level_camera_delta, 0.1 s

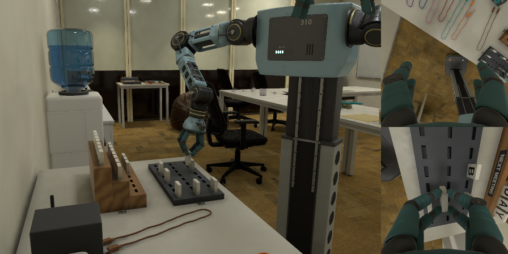R -4 355 1247, -21 97 -7, -92 -22 -33, 6, tips 19 -11 131, 19 11 131, -19 11 130, -19 -11 130. L 280 -93 698, 0 100 0, -77 0 64, 112, tips 19 66 131, 19 -66 131, -19 -66 131, -19 66 131. Base. Camera 468, 0 20 98, 100 -1 0

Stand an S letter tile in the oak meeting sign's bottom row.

R443479477500500498494t500515493i500476488m500480490r500520489 L500500500500500500500 B500500500
